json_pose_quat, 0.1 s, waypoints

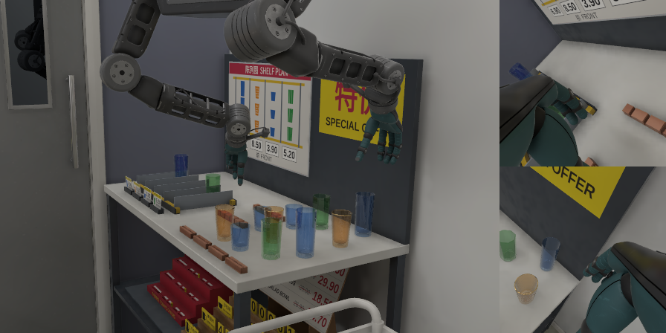R 194 -284 269, -13 20 -97, 99 -2 -14, 96, tips 15 -12 123, 21 106 124, 4 106 125, -13 107 122. L 274 210 126, 0 1 -100, -68 -73 -1, 67, tips 15 -6 124, 23 -87 126, 7 -88 125, -10 -40 66. Base. Camera -1003 -910 519, 75 63 -20, 65 -76 1
{"right": {"position": [0.194, -0.284, 0.269], "rotation": [0.121, -0.713, -0.690, -0.023], "gripper": 0.096, "thumb": [0.015, -0.012, 0.123], "index": [0.021, 0.106, 0.124], "middle": [0.004, 0.106, 0.125], "ring": [-0.013, 0.107, 0.122]}, "left": {"position": [0.274, 0.210, 0.126], "rotation": [0.005, -0.930, 0.368, 0.001], "gripper": 0.067, "thumb": [0.015, -0.006, 0.124], "index": [0.023, -0.087, 0.126], "middle": [0.007, -0.088, 0.125], "ring": [-0.010, -0.040, 0.066]}, "base": [0.000, 0.000, 0.000]}

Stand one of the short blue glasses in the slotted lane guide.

{"right": {"position": [0.194, -0.284, 0.270], "rotation": [0.121, -0.713, -0.690, -0.024]}, "left": {"position": [0.245, 0.131, 0.117], "rotation": [0.004, -0.931, 0.364, 0.001], "index": [0.023, -0.088, 0.126], "ring": [-0.010, -0.040, 0.065]}}
